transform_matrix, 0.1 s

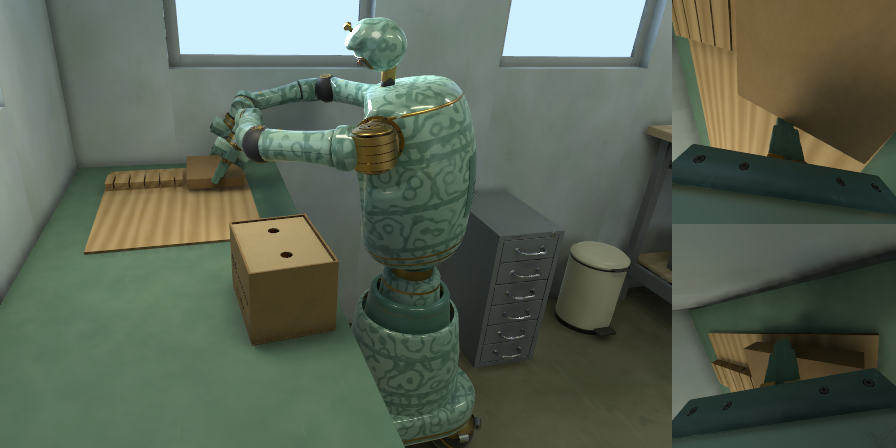R 745 -223 57, 52 16 -84, -71 -46 -53, 0. L 631 -8 50, 42 36 -84, -76 -38 -54, 0. Base. Camera -78 1347 617, 21 -88 -43, -97 -25 4
right matrix: 0.476 -0.710 0.518 0.745 -0.870 -0.465 0.163 -0.223 0.125 -0.529 -0.839 0.057; gripper: 0.000
left matrix: 0.504 -0.756 0.418 0.631 -0.856 -0.375 0.355 -0.008 -0.112 -0.537 -0.836 0.050; gripper: 0.000
base: 0.000 0.000 0.000

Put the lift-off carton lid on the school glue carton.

right matrix: 0.479 -0.716 0.509 0.736 -0.871 -0.458 0.177 -0.209 0.106 -0.528 -0.843 0.074
left matrix: 0.485 -0.762 0.429 0.629 -0.868 -0.360 0.341 -0.004 -0.106 -0.538 -0.836 0.069
